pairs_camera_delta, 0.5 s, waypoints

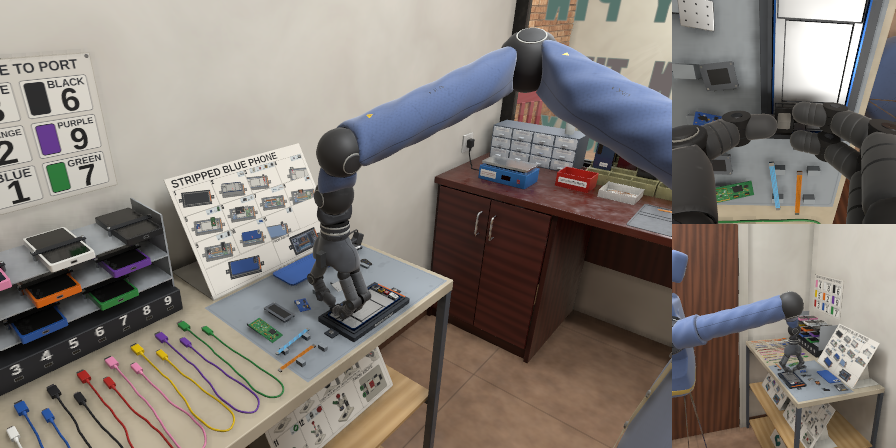R 1 184 1034, 2 91 42, 72 28 -64, 13, tips 0 -18 159, 15 17 160, -15 17 160. Base. Camera 636, -1 -91 -42

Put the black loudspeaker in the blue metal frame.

position x=-1 y=+7 z=+3 rotation rx=+1.0 ry=+0.4 rz=-0.1 grip=-13 thumb thumb_x=+0 thumb_y=+3 thumb_z=-1 index index_x=+0 index_y=-2 index_z=-2 middle middle_x=+0 middle_y=-1 middle_z=-1 | base forward=+0 left=+0 turn_left=+0.0
